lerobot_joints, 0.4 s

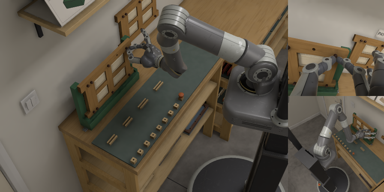R joints -15 55 -27 130 44 -92 128, 671 -171 265, 92 -36 -14, -33 -93 19, 0, tips 0 -12 175, 30 112 167, 0 10 178, -30 111 167. Torso joints 953. Base. Camera 113 1133 1505, 24 -62 -75, -95 -31 -5
{"j1.pos": -15.5, "j2.pos": 55.3, "j3.pos": -26.7, "j4.pos": 129.9, "j5.pos": 43.7, "j6.pos": -92.1, "j7.pos": 127.9, "grip.pos": 0, "thumb_x.pos": 0.0, "thumb_y.pos": -12.0, "thumb_z.pos": 175.4, "index_x.pos": 30.3, "index_y.pos": 111.6, "index_z.pos": 166.9, "middle_x.pos": 0.0, "middle_y.pos": 9.8, "middle_z.pos": 177.6, "ring_x.pos": -30.3, "ring_y.pos": 111.0, "ring_z.pos": 166.7, "t1.pos": 953.1, "forward.pos": 0.0, "left.pos": 0.0, "turn_left.pos": 0.0}

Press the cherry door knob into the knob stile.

{"j1.pos": -19.8, "j2.pos": 46.9, "j3.pos": -26.4, "j4.pos": 137.9, "j5.pos": 43.0, "j6.pos": -78.0, "j7.pos": 118.7, "grip.pos": 25, "thumb_x.pos": 0.0, "thumb_y.pos": -32.7, "thumb_z.pos": 175.4, "index_x.pos": 30.3, "index_y.pos": 123.4, "index_z.pos": 158.0, "middle_x.pos": 0.0, "middle_y.pos": 30.3, "middle_z.pos": 177.5, "ring_x.pos": -30.3, "ring_y.pos": 123.2, "ring_z.pos": 157.8, "t1.pos": 953.1, "forward.pos": 0.1, "left.pos": 0.0, "turn_left.pos": 0.0}
